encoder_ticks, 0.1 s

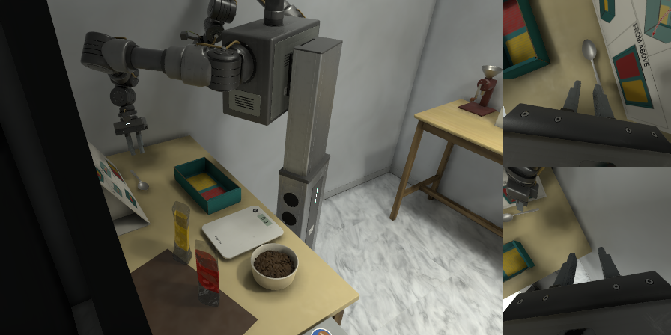R joints 133 -7 -106 134 -66 -8 -4, 412 3 346, 53 11 -84, 70 -61 36, 40. L joints 96 22 -128 92 -74 20 98, 454 287 108, -37 20 -91, 80 57 -20, 24. Torso joints 800. Base. Camera -523 1093 808, 42 -73 -54, -86 -52 3
3566,1973,846,3567,1301,1958,1997,40,3136,2301,597,3091,1201,2276,3160,24,800,0,0,2048

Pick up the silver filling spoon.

3567,1973,847,3568,1301,1958,1998,40,3085,2304,605,3024,1183,2261,3328,24,800,0,0,2048
